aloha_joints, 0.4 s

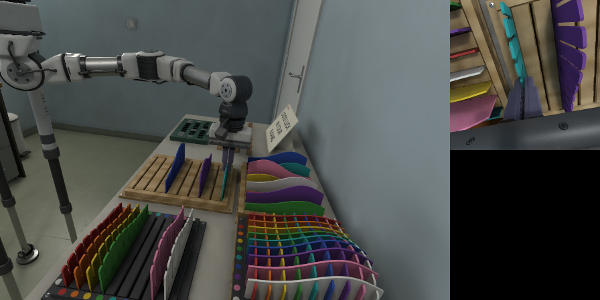R joints -27 96 94 69 83 89 49, 868 -84 50, 0 0 -100, -100 2 0, 2. Torso joints 566. Base. Camera 885 -706 397, -4 90 -43, 99 9 10
[-0.464, 1.675, 1.636, 1.197, 1.451, 1.553, 0.858, 0.02, 0.566, 0.000, 0.000, 0.000]

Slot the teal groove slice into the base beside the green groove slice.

[-0.453, 1.752, 1.587, 1.164, 1.399, 1.632, 0.872, 0.00, 0.566, 0.000, 0.000, 0.000]
